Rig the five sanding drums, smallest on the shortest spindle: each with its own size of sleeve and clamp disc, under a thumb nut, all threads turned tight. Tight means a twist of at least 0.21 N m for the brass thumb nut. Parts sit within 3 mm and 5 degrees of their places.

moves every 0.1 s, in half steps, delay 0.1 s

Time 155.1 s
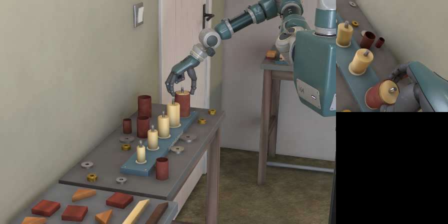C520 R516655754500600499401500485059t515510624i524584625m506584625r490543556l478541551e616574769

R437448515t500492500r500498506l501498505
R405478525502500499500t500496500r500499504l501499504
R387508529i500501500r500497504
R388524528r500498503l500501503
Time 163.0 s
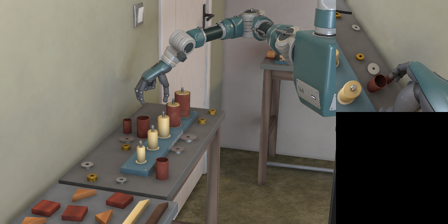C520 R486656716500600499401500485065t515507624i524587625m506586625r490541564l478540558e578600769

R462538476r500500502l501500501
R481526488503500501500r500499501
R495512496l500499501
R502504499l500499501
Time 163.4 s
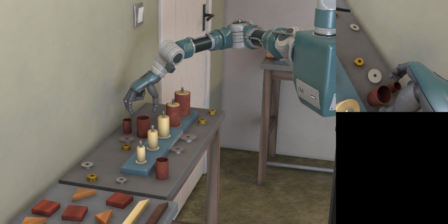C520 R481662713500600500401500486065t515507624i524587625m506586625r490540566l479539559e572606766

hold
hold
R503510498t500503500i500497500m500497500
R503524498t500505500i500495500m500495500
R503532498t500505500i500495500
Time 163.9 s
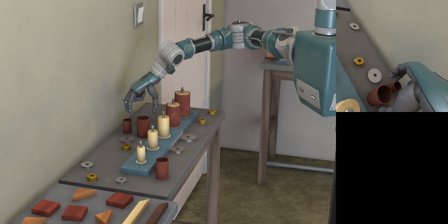C520 R481664713500600500401500486060t515509624i524584625m506584625r490540566l479539560e572607766

R502532499t500505500i500495500m500495500
R502524499t500504500i500495500m500495500
R502516499t500504500i500495500m500495500
Rt499504500i500495500m500495500
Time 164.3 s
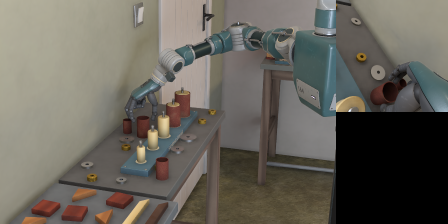C520 R481670713500600500401500486050t516514624i524579625m506579625r490540566l479539560e572608766

R503502498t499504500i500495500m500495500
Rt500504500i500495500m500495500
Rt500504500i500495500m500495500
Rt500499500i500498500m500501500
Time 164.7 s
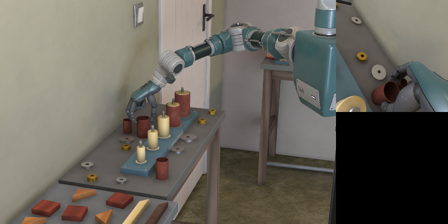C520 R481670713500600500401500485041t515517624i524573625m506573625r490540566l479539560e572608766

Rt501506499i499498499m500498499r500501499l500500499
Rt501514498i499495499m500495499r500500497l501500497
Rt501519497i499492499m500492498
R502496499t501517497i499492499r500500497
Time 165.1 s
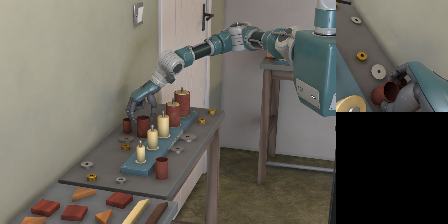C520 R481670713500600500401500485039t515519624i524573625m506573625r490540564l479539558e572608766

R502488499t501518496i499490498m499490497r500500497l501500497
R502472499r500500497
R503446498i499490498r500500497
R506422494r500500497l500500498
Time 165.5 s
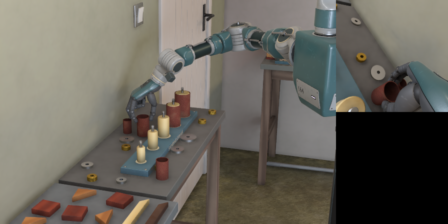C520 R481667713500600500401500486038t515519624i524572625m506572625r490540561l479539555e572607766

R513408490498494501500
R521404485500488500500
R534408479500478500500r499501498l500501499
R545420470500472500500
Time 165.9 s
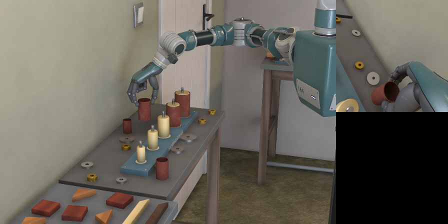C520 R483648711500600500402500480038t515519624i524572625m506572625r491540559l479539553e574603768

R552442466500466500500
R553464464500466500500r500501499l500501499
R548486467500468500500
R542502470500472500500
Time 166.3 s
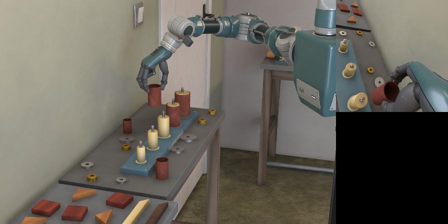C520 R493638705499600500409499458038t515519624i524572625m506572625r490541557l478541552e579599769

R530512480499480498500r500502499l500501499
R518514487499488498500
R509510495
hold
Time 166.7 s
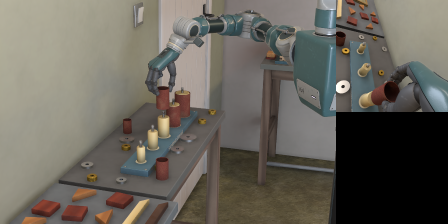C520 R498640701500600500415500447038t515519624i524572625m506572625r490543556l478542551e581597770

R503500498
hold
R502500496
R503510498t500517497
R504524500499500503500
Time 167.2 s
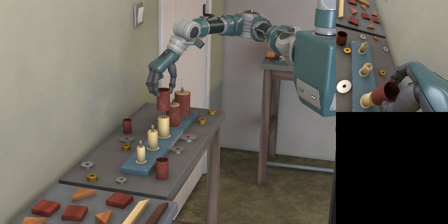C520 R499641701500600500415500447038t515519624i524572625m506572625r490543556l478542551e581597770

R503530501
R502528499
R502524499
R503520498
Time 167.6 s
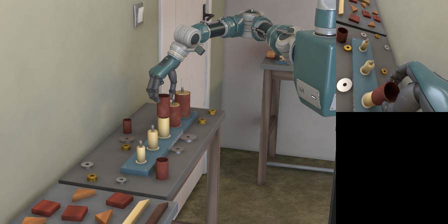C520 R499648701499600499415499447038t514519624i524571625m506572625r490543556l478542551e582597770

R503520498
R503526498
R502542499
R502556499
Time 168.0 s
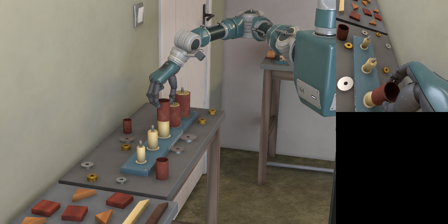C520 R499652701498600499415498447038t514519624i524571625m506572625r490543556l478542551e581597770

R502564499
R503564498
R503552498
R502536499
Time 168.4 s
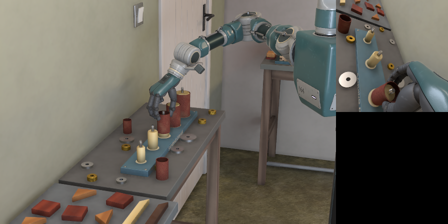C520 R499664701499600499415498447038t514519624i524571625m506572625r490543556l478542551e580599770

R503518501
R504508500
Rt502518496m500492498
hold
Rt502514498i499493499m500494499
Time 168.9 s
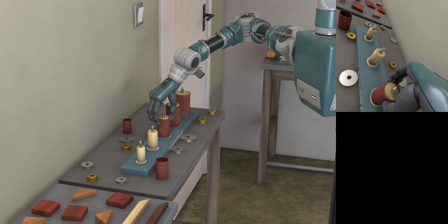C520 R499665701498600499415498447038t514519624i524572626m506572625r490543556l478542551e580600770

Rt501504500i500498500m500498500
R503504501t500499500i500501500m500500499
R503502501t500499500i500501500m500501500
R503498498t500498500i500502500m500502500
R503486498t500498500i500502500m500502500
R504470495t500495500i500507500m500506500r500499501l500499501
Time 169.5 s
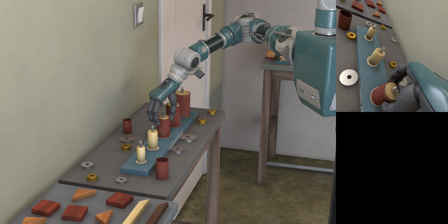C520 R499664701499600499415499447044t514516624i524575626m506575625r490543556l478542551e580600770

R502448480t501492500i500509500m500509500r500497503
R502434457500498500500t501495500r500498506l501498505
R500440427r500499504l501499504
R500456404502498499500r500500503l501499506e432546473
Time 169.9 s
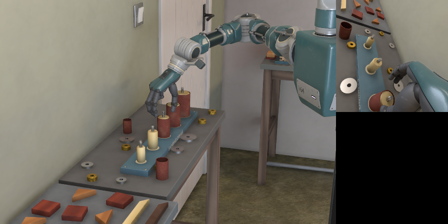C520 R499654694499600499416498446058t514510624i524583626m506583625r490540561l478540555e576602768

R500474388502496499500r500500502e414548458
R500482383r500500502l500499504e411552449
R501494382500496500500r500500502l500500502e412552439
R501500385r500500502
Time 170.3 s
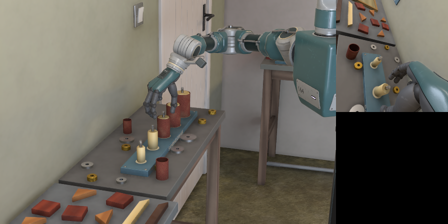C520 R499650670500600500417499444058t515510624i524583626m506583625r490540563l478539559e557613757

R499506386500498500500r500500502
R501514385500498500500r500500502
R502522387500496500500
R502532391
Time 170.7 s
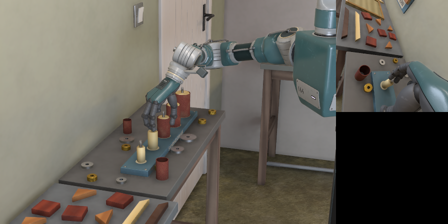C520 R498652647500600500418500443058t515510624i524583626m506583625r490540566l479539559e541622739

R499542405498498501500
R500550423498498501500
R502546452
R503534477e497510488
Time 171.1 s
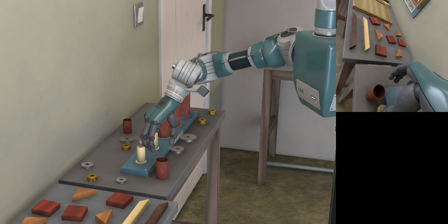C520 R498662631500600499419500441058t515510624i524583626m506583625r490540566l479539559e535630726

R503518493e500500500
Re501500502
hold
R502498499
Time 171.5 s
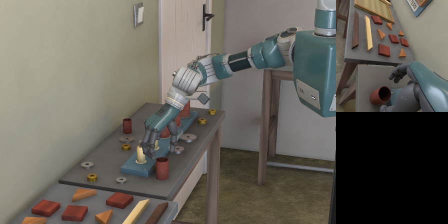C520 R498664630500600499419499442058t515510624i524583626m506583625r490540566l479539559e535630726

R502502499t500503500i500498500m500497500
R502512499t500505500i500495500m500495500
R502524499t500505500
R503532498t500505500i500495500m500495500
R503532498t500504500i500495500m500495500
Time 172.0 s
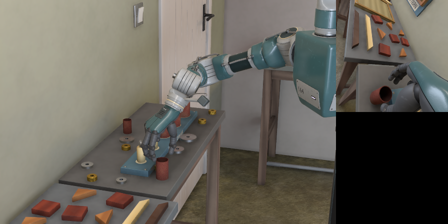C520 R498668630500600499419499442049t515515624i524579626m506579625r490540566l479539559e536632726

R502524499t500504500i500494500m500495500
R503516501t500504500i500494500m500495500
R502508499t500504500i500494500m500495500
Rt500504500i500494500m500495500
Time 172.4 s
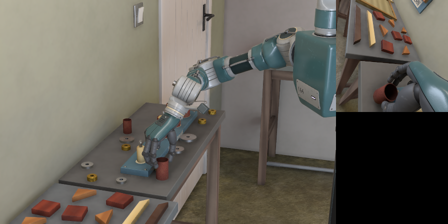C520 R498672630500600499419499442038t515519624i524572626m506573625r490540566l479539559e537634726

Rt500504500i500494500m500495500
Rt500499500i500499500m500495500
Rt500501500i500497499m501500500
Rt501508499i499495499m500498499r500500499
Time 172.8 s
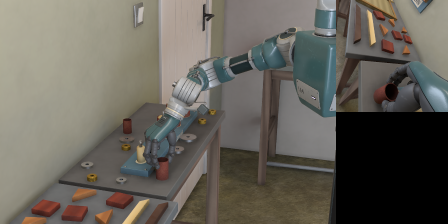C520 R498672630500600499419499442034t515519625i524568626m506568626r490540566l479539559e537634726

Rt501516497i499492498m500496498r500500497l500500497
Rt502520495i498490497m500493497l501500497
R502496499r500500497
R503486501i498489497m500492497r500500497l501501498
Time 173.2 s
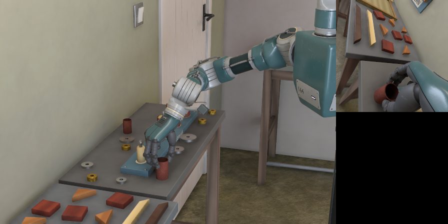C520 R498672630500600499419499442031t514522624i524567625m506568625r490540563l479539557e537634726

R501472506t502518496l501500498
R498452527r500500497l500500498
R494436548r500500497l500500498
R490428569
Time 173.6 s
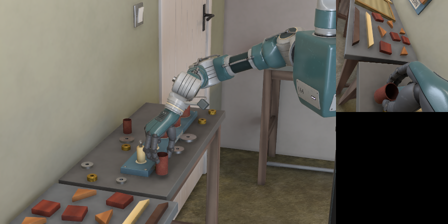C520 R497664635500600499419499442030t514522624i524567625m506568625r491540560l479540554e538629731

R488430577r500501498l500501498
R488434584
R487438587
R487444590t503518496r499501498l500501498e544452565
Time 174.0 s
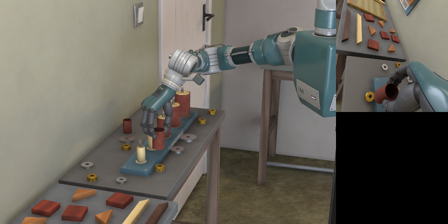C520 R494650653500600499419499442030t514522624i524567625m506568625r491541558l479541552e544620743

R485450591
R485466588
R488484580r500502499
R493504554
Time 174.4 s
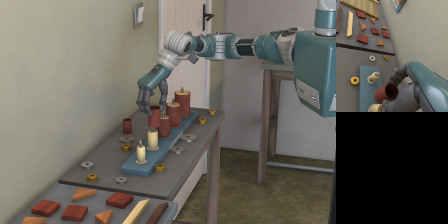C520 R491643671500600499419499442030t515522624i524567625m506568625r490542556l478542551e554613755

R497514525
R500514504
hold
hold
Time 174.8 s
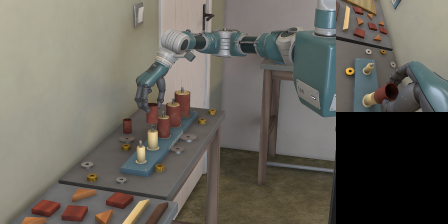C520 R490645675500600499419499442030t515522624i524567625m506568625r490543556l478542551e556612757

hold
R503512501499500498500
R503524501497500499500
R502532499497500499500
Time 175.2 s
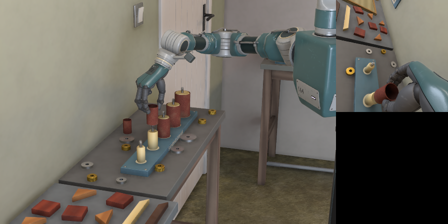C520 R490648675501600498419499442030t515522624i524567625m506568625r490543556l478542551e557613757

R503528498
R503524498
R503520498
R502520499
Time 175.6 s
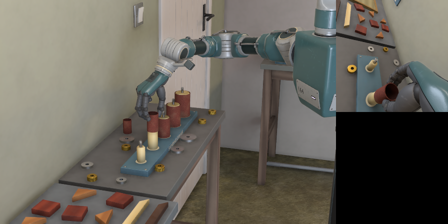C520 R490654675500600498419499441030t515522624i524567625m506568625r490543556l478542551e558614757

R502526499
R502536499
R503546498
R503552498
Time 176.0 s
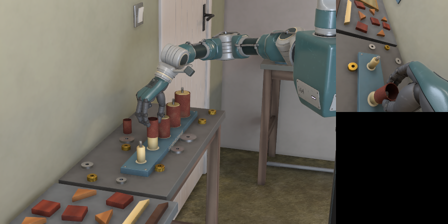C520 R490660675500600498419499442030t515522624i524567625m506567624r490543556l478542551e558616757

R503550498
R503542498
R503532498
hold
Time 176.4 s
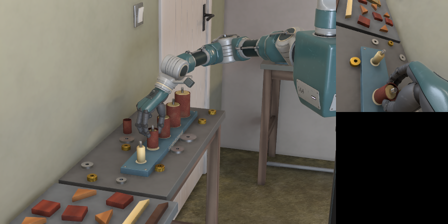C520 R490668675500600498419499441030t515522624i524567625m506567624r490543556l478542551e559618757

R503508498
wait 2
R503504501t501514497i499492498m499495499
R503502501t500505500i500497500m500498500
Rt500499500i500501500m500501500
R503498498t500499500i500501500
R504490500t500498500i500502500m500502500
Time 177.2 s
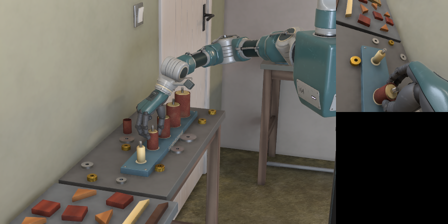C520 R490668675500600498419499441034t515520624i524569626m506569625r490543556l478542551e559618757

R503476501t500498500i500502500m500502500
R498454508500502500500t500495500i499507500m500507500r500499501l500499501
R491440520500508500500t500493500i499510500m500509501r500499502
R479444546500518500500t500496500r500498506l500499504
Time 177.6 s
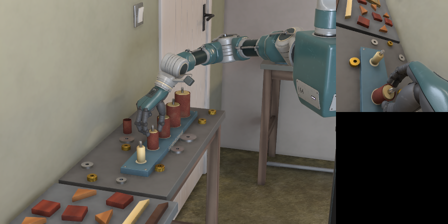C520 R489660677501600498418499443045t515515624i523575626m506575625r490542556l478541551e559616758

R466460572503526501500m500505501r500499504l500499504
R458480586503530501500m500502500r500497505l501499506
R456494590501530502500r500498504e521478515
R456506590500530500500l500500503e520484514
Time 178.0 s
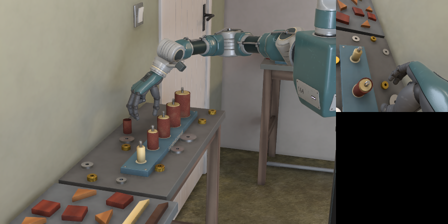C520 R482655691500600498409500458051t515514624i523580626m506579626r490540562l478540557e563611761

R457512591503532501500r500500502l500500502e516486511
R458522589503532501500
R458526586501530502500r500501501
R463534574501526502500r500501501
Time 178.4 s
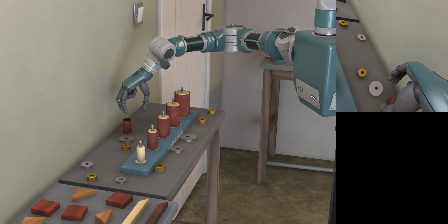C520 R472659710500600499402500479051t515514624i523580626m506580626r490539565l478539559e566610763

R469536561503522501500r500501501
R482532536503514501500
R493524519501508502500
R499512505
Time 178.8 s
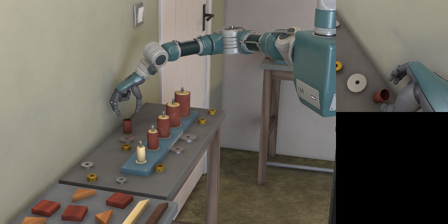C520 R466666721500600500400500492051t515514624i523580626m506580626r490540566l478539559e565611762

hold
R503498498
hold
R503500498t500503500i500497500m500497500
R503512498t500505500i500495500m500495500
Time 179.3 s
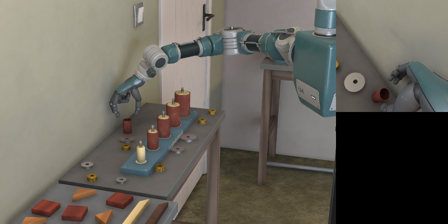C520 R466667721499600500400499493051t515514624i523580626m506580626r490540566l478539559e565611762

R503524498i500495500m500495500
R503530498t500505500i500494500m500495500
R502530499t500504500i500494500m500495500
R502524499t500504500i500494500m500495500
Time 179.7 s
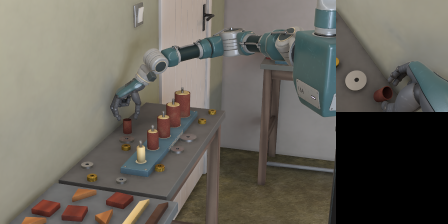C520 R466672721499600500400499493039t515519624i523573626m506573626r490540566l478539559e565613762

R502516499t500504500i500494500m500495500
R503506498t500504500i500494500m500495500
R503502498t500505500i500493500m500495500
Rt500505500i500493500m500494500
